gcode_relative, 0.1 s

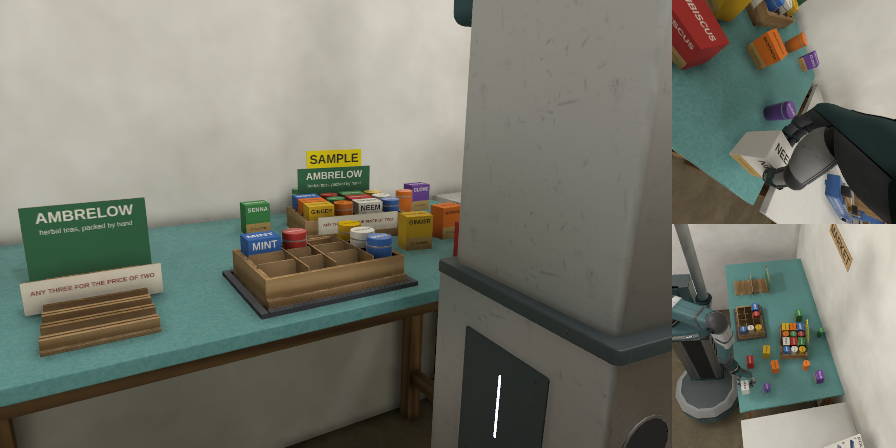R 300 365 115, 41 -10 -91, -1 99 -11, 42, tips 15 17 124, 22 74 126, 4 75 125. Base. Camera -524 -385 322, 38 89 -25, 92 -39 0

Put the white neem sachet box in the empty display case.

G91 G1 X5.0 Y-4.0 Z13.7 A0.0 B0.0 C-0.5 S27.4
